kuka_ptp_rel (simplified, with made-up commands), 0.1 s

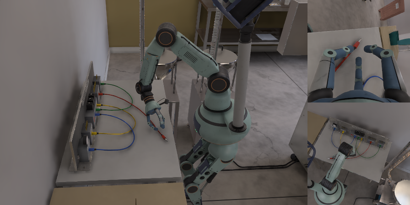R joints 11 38 121 -130 -66 71, 297 111 899, -33 77 -54, 69 59 42, 30, tips 0 -23 147, 20 12 146, -20 11 147. Torso joints 282. Base. Camera 437 1266 1856, -7 -82 -57, -100 7 2

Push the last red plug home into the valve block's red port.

PTP_REL {A1 -1.28, A2 0.09, A3 0.89, A4 1.22, A5 0.84, A6 -0.63}
GRIP(30.3)
